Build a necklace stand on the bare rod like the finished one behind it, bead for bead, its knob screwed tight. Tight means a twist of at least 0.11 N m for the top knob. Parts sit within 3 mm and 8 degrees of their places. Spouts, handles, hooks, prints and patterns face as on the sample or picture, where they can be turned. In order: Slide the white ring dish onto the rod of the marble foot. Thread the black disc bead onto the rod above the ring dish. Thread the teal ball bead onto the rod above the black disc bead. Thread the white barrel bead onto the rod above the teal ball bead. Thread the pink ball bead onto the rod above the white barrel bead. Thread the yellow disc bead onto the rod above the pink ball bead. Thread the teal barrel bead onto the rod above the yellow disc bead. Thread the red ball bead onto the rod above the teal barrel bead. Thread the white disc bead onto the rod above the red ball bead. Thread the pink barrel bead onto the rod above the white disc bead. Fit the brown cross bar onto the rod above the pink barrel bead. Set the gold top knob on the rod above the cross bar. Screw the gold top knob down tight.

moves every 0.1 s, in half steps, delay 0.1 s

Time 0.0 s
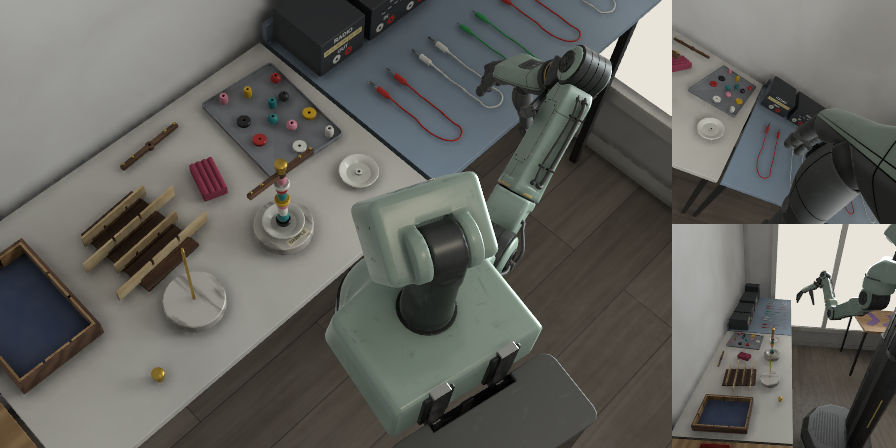C558 R593849529500600500447500585115t519487648i527625649m505626650r484626645e573836444

hold
Rm500498500
Ri497500500m500477498r500488501
Ri495500500m501448482r500451492
Ri494500499m502437455r502431465
Ri495500499m502456451r503443438
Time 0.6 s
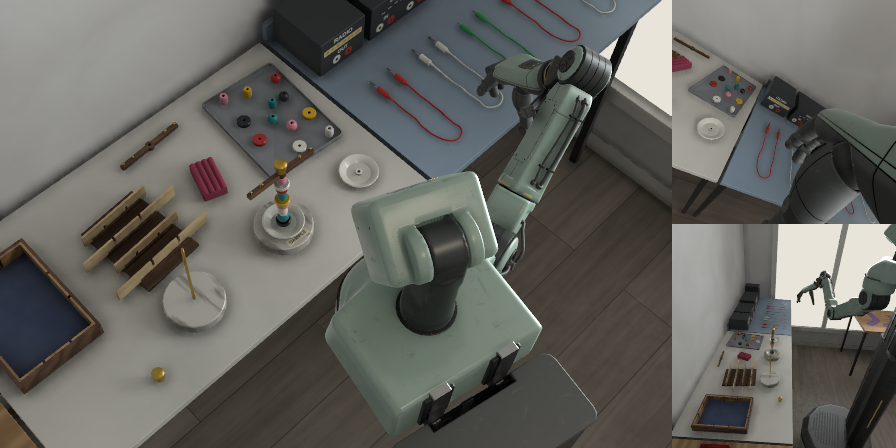C558 R593849529500600500447500585104t519487648i524625649m505596645r484604646e573836444

Rm502483467r504475447
Rm501496487
Rm500499493r500500492
Ri500501500m500500494
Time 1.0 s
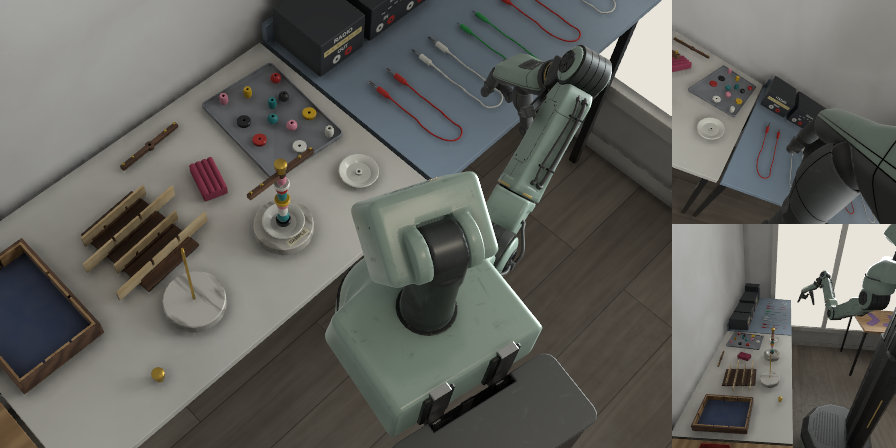C558 R593849529500600500447500585081t520487647i520620650m508553595r487548582e573836444

R491504493499502503500t500503501m500500496
R474514485498504505500t500505501
R457526475495506509500t500504501
R439538465492508512500i500497501
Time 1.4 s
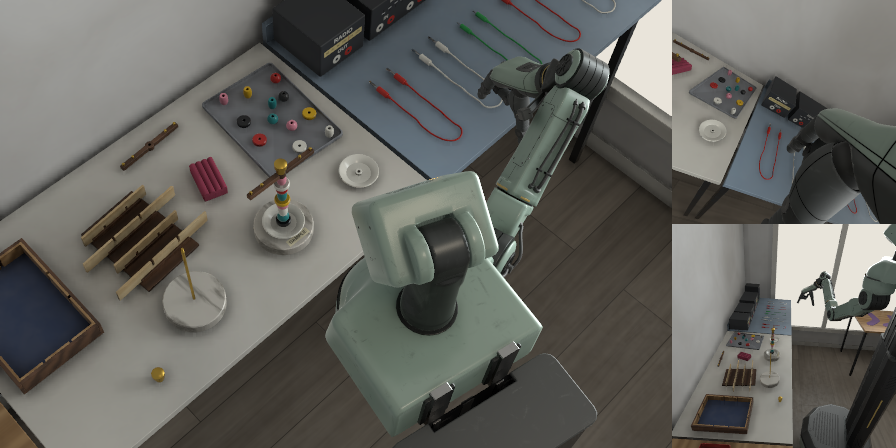C558 R591851527498600499449500586078t520490648i520621650m508553590r487548580e571839443

R428546459492510517500i500499500
R424548457491512519500
R425548452489512520500
R424546450491512519500i500504499
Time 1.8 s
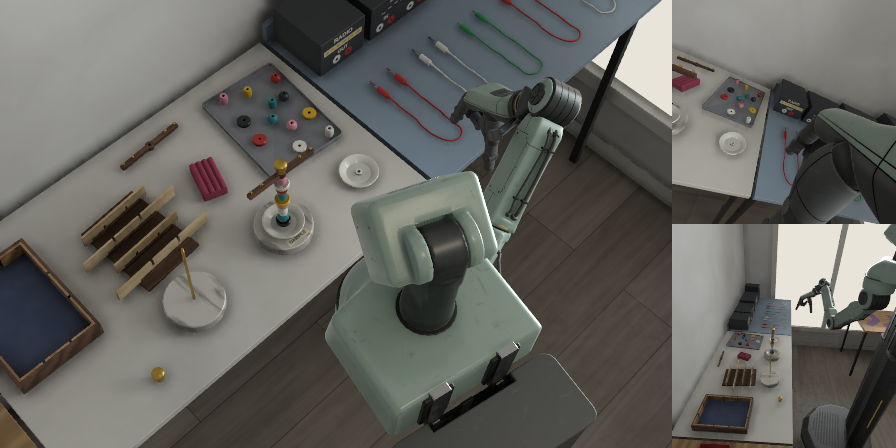C558 R576860518487599494456500590074t520491649i520616651m508553590r487548580e563851435

R422542447493512518500
R423538444491510519500
R424534441491508519500
R424534441494508520500
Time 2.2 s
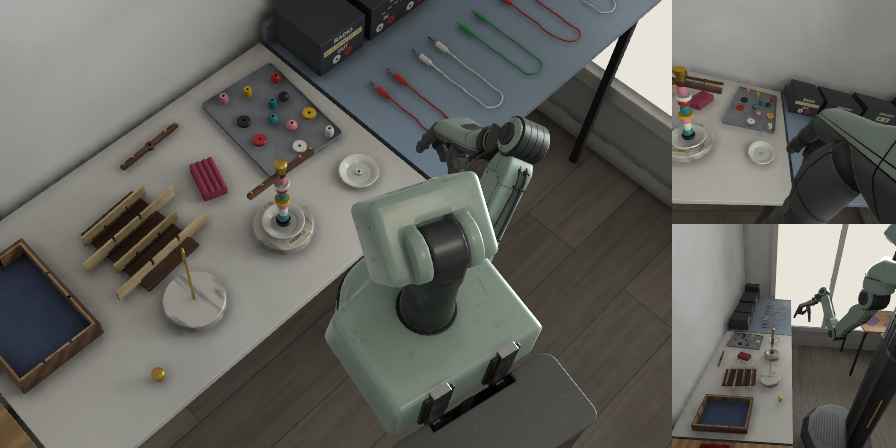C558 R558870506472595489464500593076t520491649i520620650m508553590r487548580e553863422

R422534442494508520500
R422536442494508520500
R425538443494510520500
R424540441494510520500
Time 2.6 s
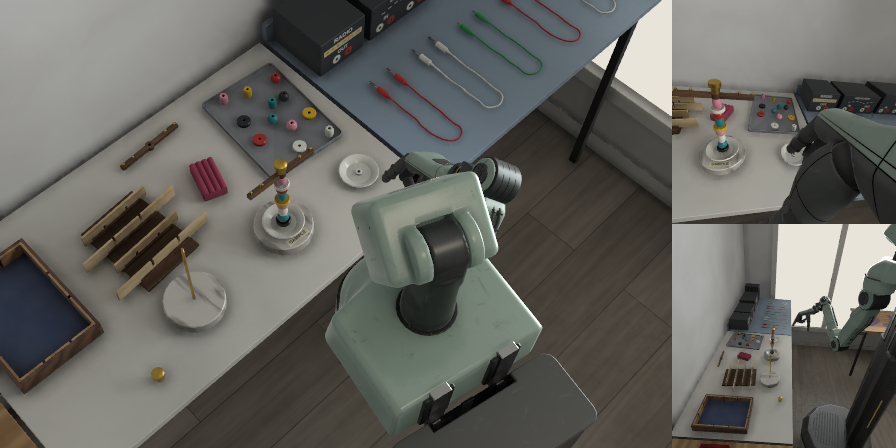C558 R540877492458590487471500596076t520491649i520620650m508553590r487548580e543872407

R424540441495510519500
R425540443496510521500
R428540444496510521500
R431538447495510519500
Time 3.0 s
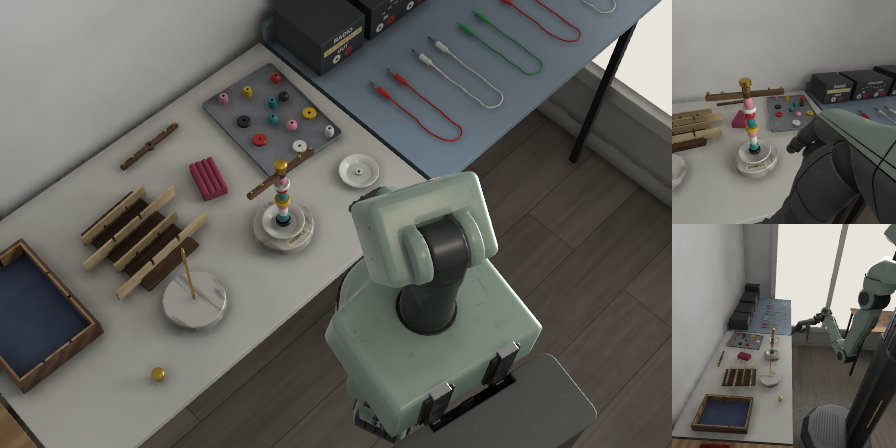C558 R523886479444582488478500598076t520491649i520620650m508553590r487548580e532877387

R444534457496508517500
R462528468498504512500
R479518483499502507500
R493508494
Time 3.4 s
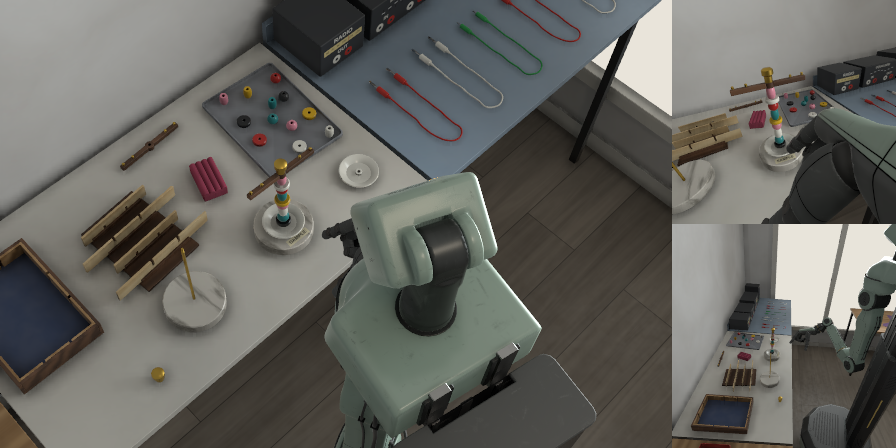C558 R510893468433574489484500599076t520491649i520620650m508553590r487548580e524877369

hold
hold
hold
B500500498
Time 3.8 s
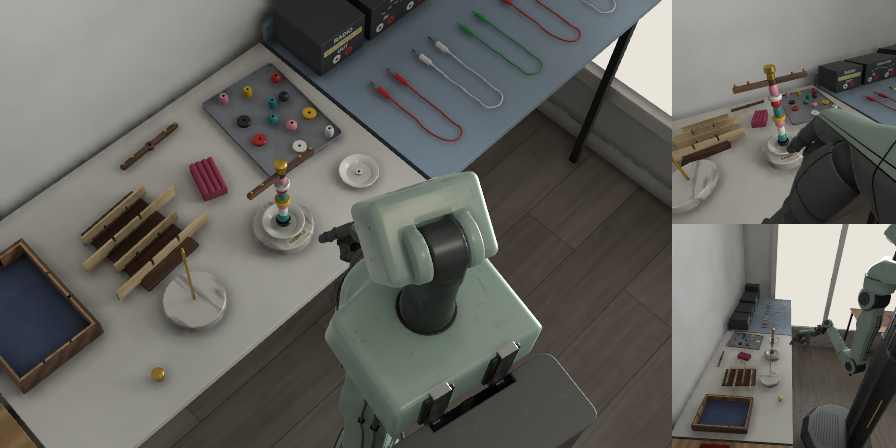C558 R509894468433573489485500599076t520491649i520620650m508553590r487548580e523877368

B500500493
B500500486
B500500480
B500500473
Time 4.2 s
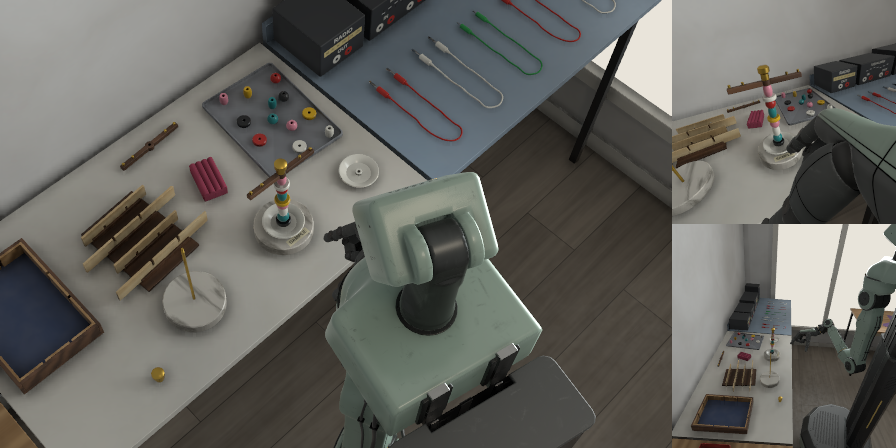C558 R513894469433573491487500599076t520491649i520620650m508553590r487548580e524877369

B500500467
B500500461
B500500456
R502500499 B500500451
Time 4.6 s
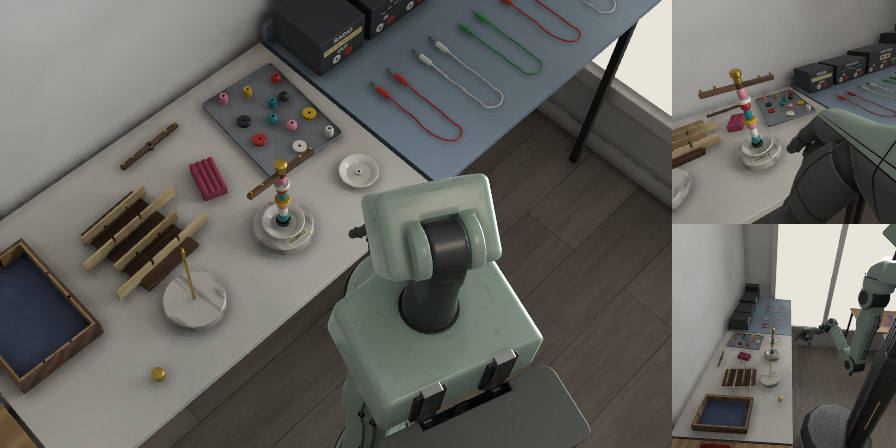C558 R525894471432573499498500600076t520491649i520620650m508553590r487548580e525877370

B500500447
B500500444
B500500440
B500500437
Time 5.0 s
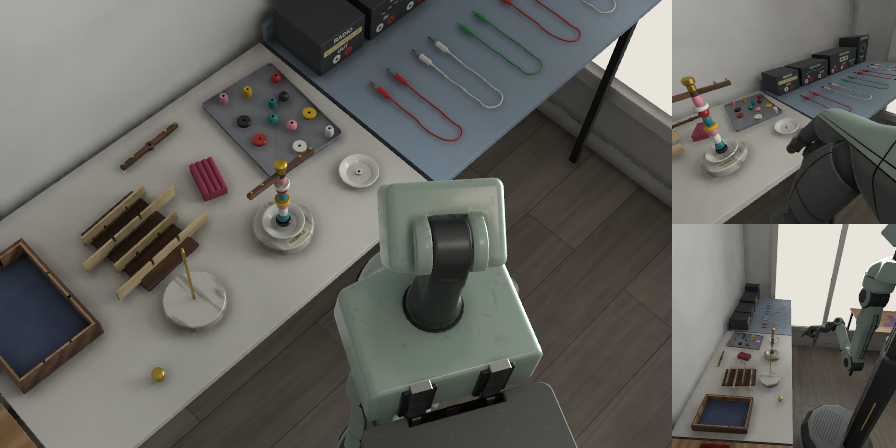C558 R544894471433573510515500599076t520491649i520620650m508553590r487548580e527877372

B500500435
B500500433
B500500433
B500500433
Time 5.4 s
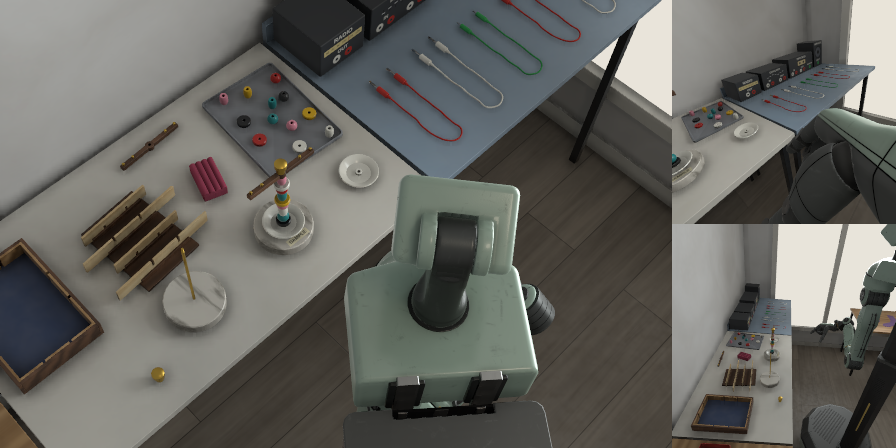C558 R567894468436573524535500594076t520491649i520620650m508553590r487548580e530877374

B500500433
B500500435
B500500437
B500500439
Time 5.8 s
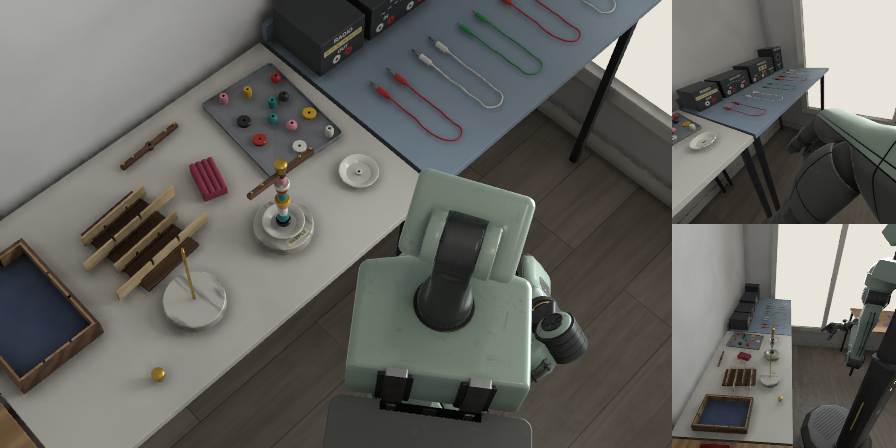C558 R588894459442573536553500585076t520491649i520620650m508553590r487548580e533877375

B500500442
B500500447
B500500451
B500500456
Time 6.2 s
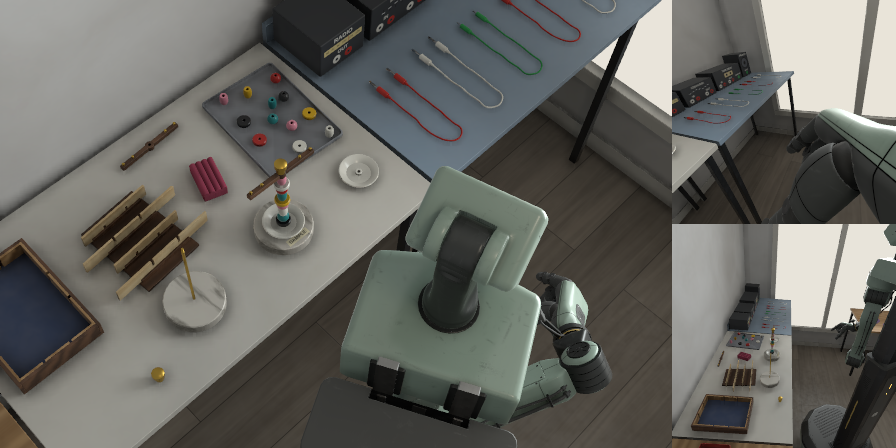C558 R605894449449573546567500574076t520491649i520620650m508553590r487548580e536877376

B500500461
B500500467
B500500472
B500500479
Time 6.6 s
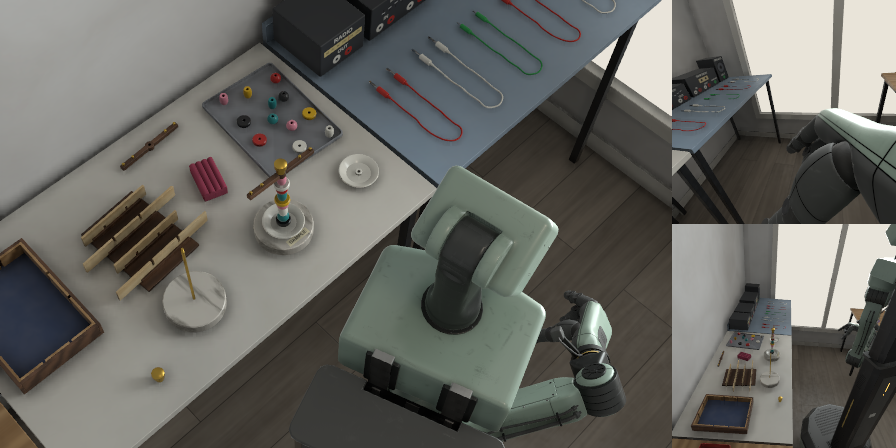C558 R615894440455573551575500566076t520491649i520620650m508553590r487548580e538877376

B500500486
R499500503 B500500492
B502500497
B507500500
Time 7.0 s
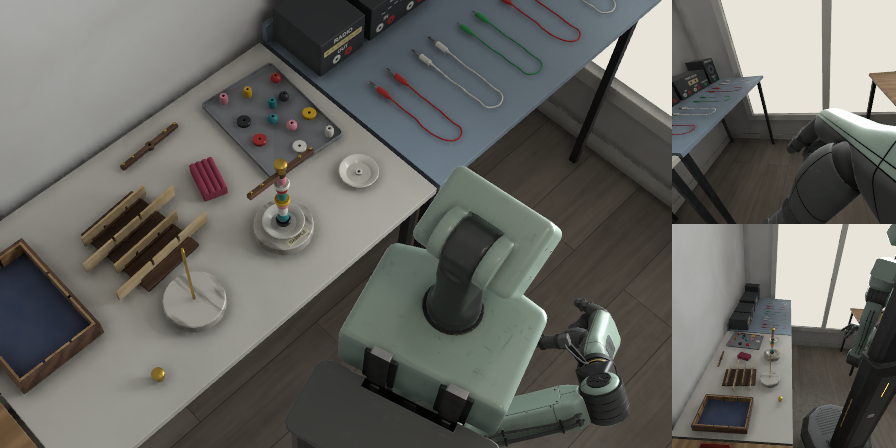C558 R618894438457573553578500563076t520491649i520620650m508553590r487548580e539877376

B514500501
B523500501
B531500501
B538500501
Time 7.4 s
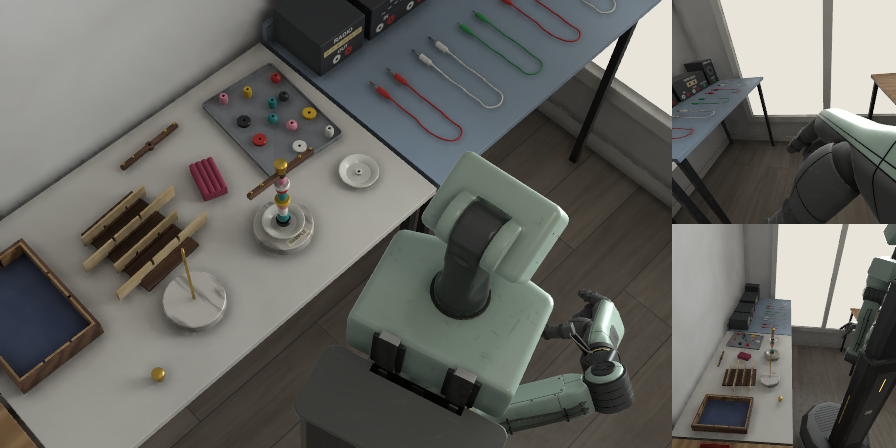C558 R621894444457573553578500563076t520491649i520620650m508553590r487548580e541877381

B543500501
B549500501
B553500501
B557500502
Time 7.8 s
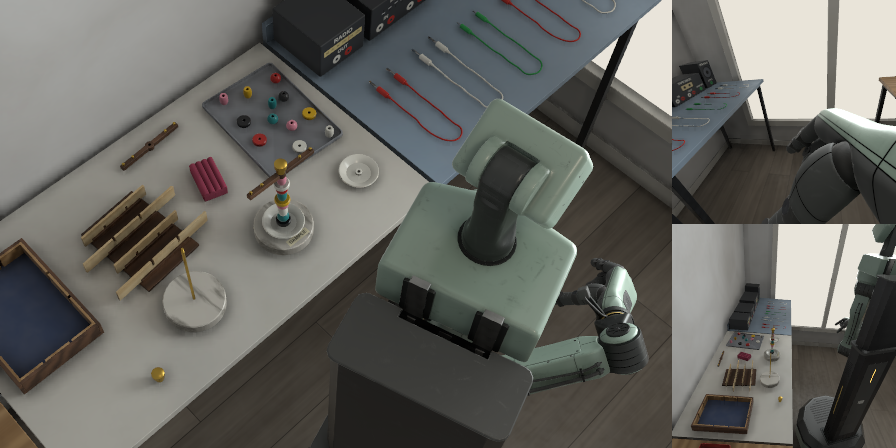C558 R630894463457573553578500563076t520491649i520620650m508553590r487548580e550877398

B559500502
B561500501
B561500501
B561500501
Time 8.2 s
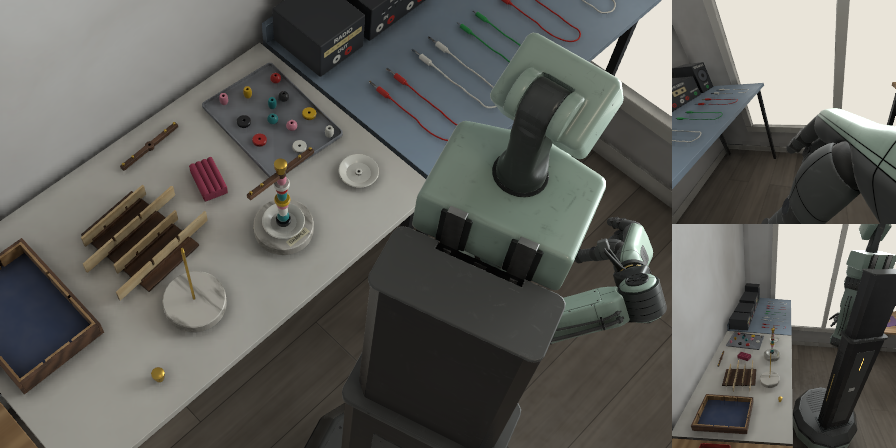C558 R643894487457573552577500563076t520491649i520620650m508553590r487548580e562877421

B559500501
B555500501
B551500502
B546500501
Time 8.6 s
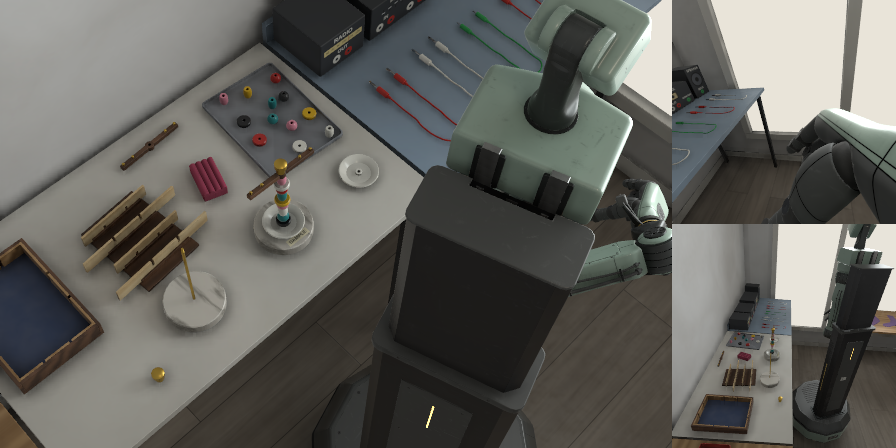C558 R654894510456573552577500564076t520491649i520620650m508553590r487548580e575877444

B540500501
B533500501
B526500501
B519500500
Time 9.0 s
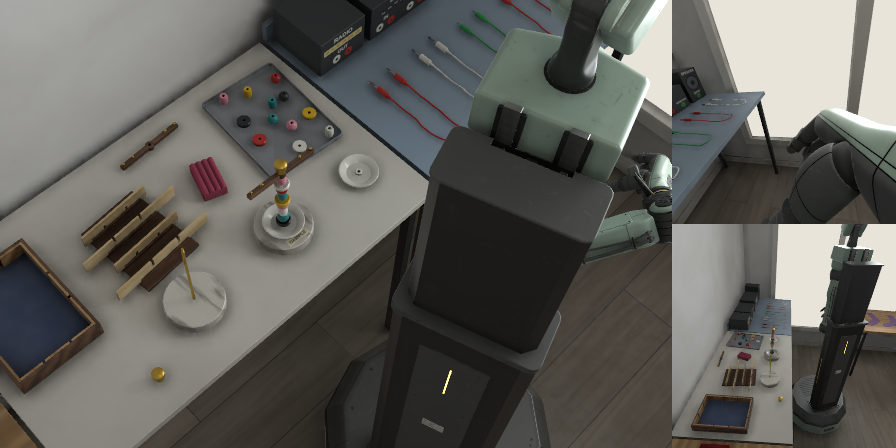C558 R662894525456573552577500564076t520491649i520620650m508553590r487548580e583877460

B511500500
hold
B499500504
B499500510
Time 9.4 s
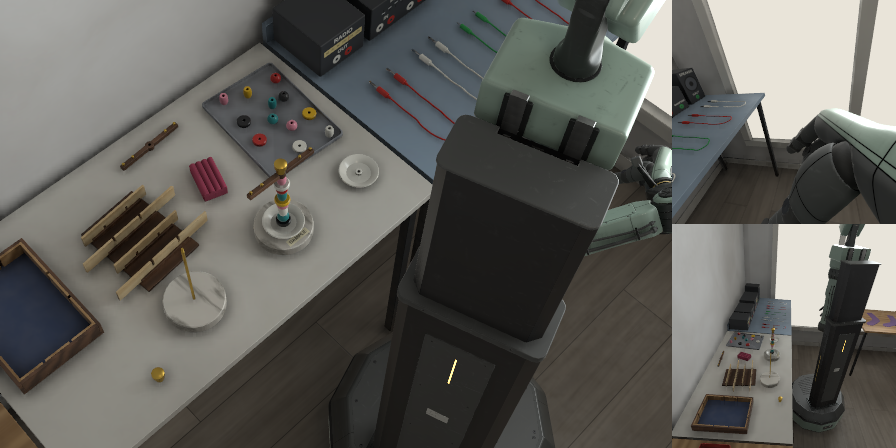C558 R664894529456573552577500564076t520491649i520620650m508553590r487548580e585877465

B500500516
B500500521
B500500527
B500500533
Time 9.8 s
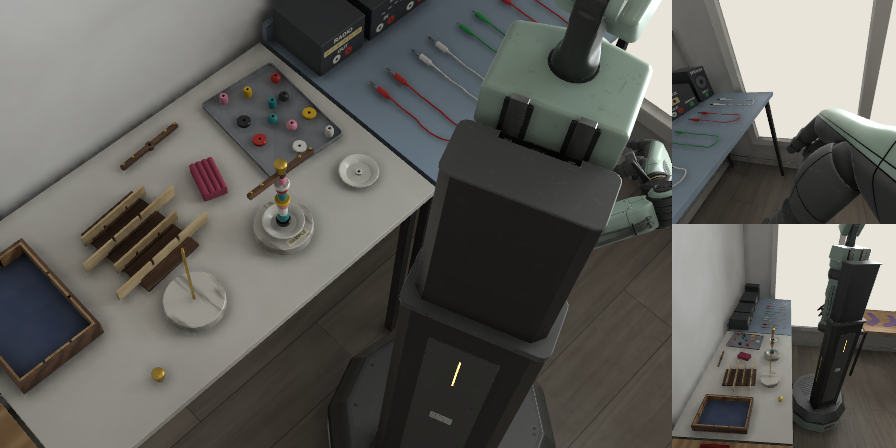C558 R659894533453573550573500568076t520491649i520620650m508553590r487548580e584877465

B500500537
R498500501 B500500541
B500500546
B500500551
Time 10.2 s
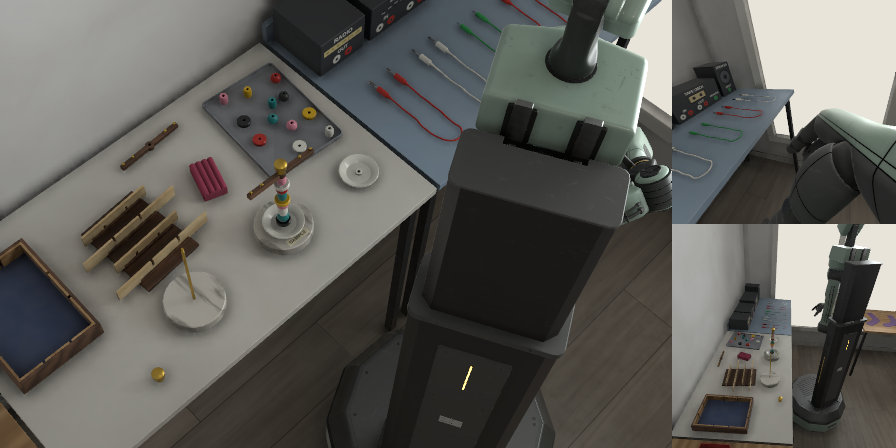C558 R648894541448573544564500576076t520491649i520620650m508553590r487548580e583877465

B500500554
B500500557
B500500560
B500500563
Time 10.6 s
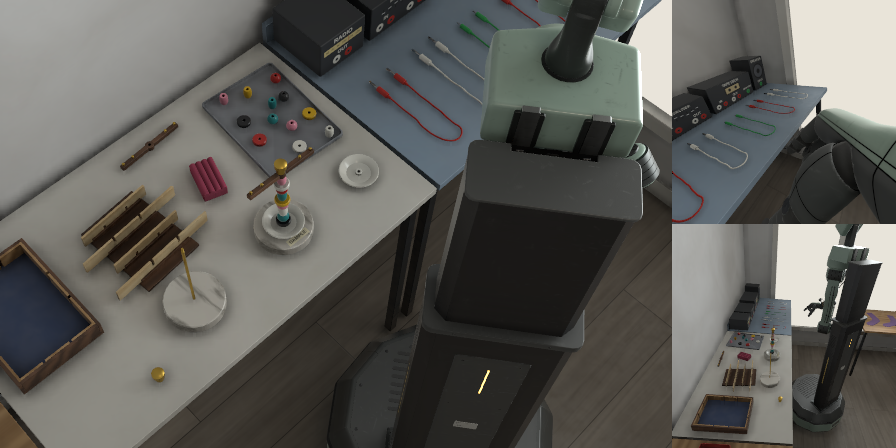C558 R631894551441573534550500586076t520491649i520620650m508553590r487548580e580877465

B500500565
B500500567
B500500567
B500500568
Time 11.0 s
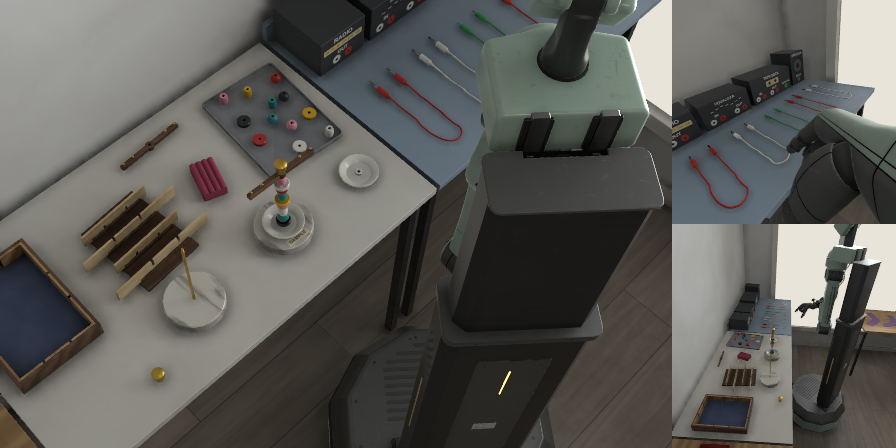C558 R609894558435573521532500595076t520491649i520620650m508553590r487548580e577877463

B500500568
B500500568
B500500567
B500500566
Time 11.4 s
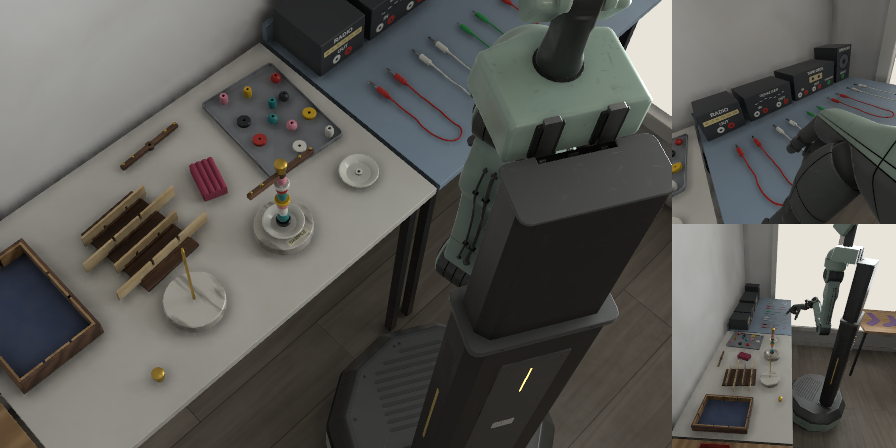C558 R586894561432573507511500599076t520491649i520620650m508553590r487548580e574877461

B500500564
B500500561
B500500558
B500500556
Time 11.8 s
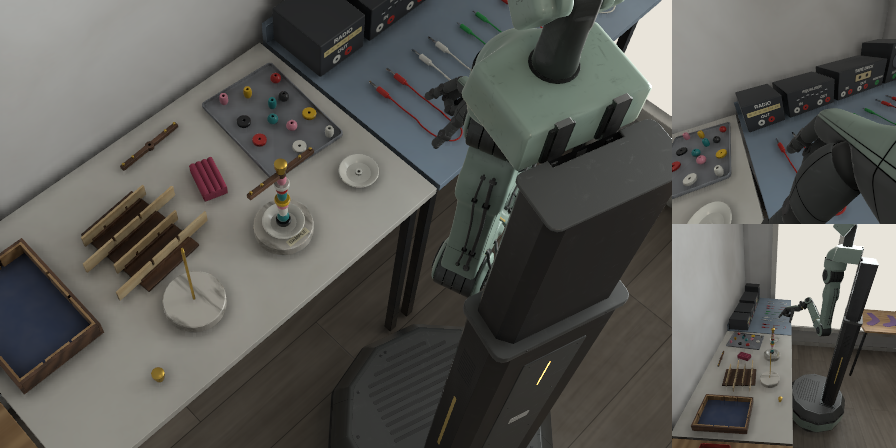C558 R564894559432573494491500600076t520491649i520620650m508553590r487548580e571877459

B500500553
B500500549
B500500544
B500500539
